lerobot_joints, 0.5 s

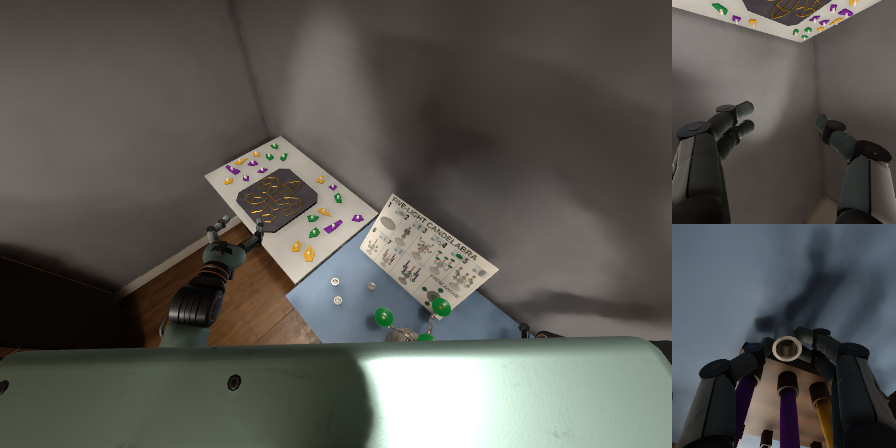R joints -36 45 71 58 -43 92, 146 -559 807, 0 0 -100, -37 -93 0, 20, tips 0 -18 144, 12 19 146, -12 19 146. L joints -36 12 136 0 -24 -90, 450 242 1177, 96 -8 -25, 13 98 17, 68, tips 0 43 146, 12 -41 147, -12 -42 147. Torso joints 935. Base. Camera 120 -3 1683, 54 -1 -84, -2 -100 0
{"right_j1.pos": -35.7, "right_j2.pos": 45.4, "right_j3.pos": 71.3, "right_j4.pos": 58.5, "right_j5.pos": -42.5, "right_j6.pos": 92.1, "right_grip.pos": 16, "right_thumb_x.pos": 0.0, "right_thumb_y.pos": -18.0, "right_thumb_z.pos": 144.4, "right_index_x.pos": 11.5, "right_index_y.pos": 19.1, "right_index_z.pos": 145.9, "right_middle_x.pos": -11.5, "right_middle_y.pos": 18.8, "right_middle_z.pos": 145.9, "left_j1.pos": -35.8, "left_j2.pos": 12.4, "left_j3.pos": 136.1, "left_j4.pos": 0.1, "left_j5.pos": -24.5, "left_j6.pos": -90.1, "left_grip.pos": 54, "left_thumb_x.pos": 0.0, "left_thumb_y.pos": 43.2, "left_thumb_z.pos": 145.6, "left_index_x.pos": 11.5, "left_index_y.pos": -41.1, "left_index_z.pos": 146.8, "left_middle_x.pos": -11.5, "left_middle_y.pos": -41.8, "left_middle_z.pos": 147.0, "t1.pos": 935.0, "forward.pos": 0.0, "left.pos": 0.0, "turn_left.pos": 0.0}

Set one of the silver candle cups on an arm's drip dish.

{"right_j1.pos": -26.6, "right_j2.pos": 51.0, "right_j3.pos": 69.3, "right_j4.pos": 61.5, "right_j5.pos": -55.7, "right_j6.pos": 43.2, "right_grip.pos": 4, "right_thumb_x.pos": 0.0, "right_thumb_y.pos": 3.3, "right_thumb_z.pos": 134.7, "right_index_x.pos": 11.5, "right_index_y.pos": 2.4, "right_index_z.pos": 139.9, "right_middle_x.pos": -11.5, "right_middle_y.pos": 1.1, "right_middle_z.pos": 139.1, "left_j1.pos": -35.8, "left_j2.pos": 12.5, "left_j3.pos": 136.1, "left_j4.pos": 0.0, "left_j5.pos": -24.4, "left_j6.pos": -89.8, "left_grip.pos": 54, "left_thumb_x.pos": 0.0, "left_thumb_y.pos": 43.5, "left_thumb_z.pos": 145.5, "left_index_x.pos": 11.5, "left_index_y.pos": -41.4, "left_index_z.pos": 146.9, "left_middle_x.pos": -11.5, "left_middle_y.pos": -42.1, "left_middle_z.pos": 147.0, "t1.pos": 935.0, "forward.pos": 0.0, "left.pos": 0.1, "turn_left.pos": 0.0}
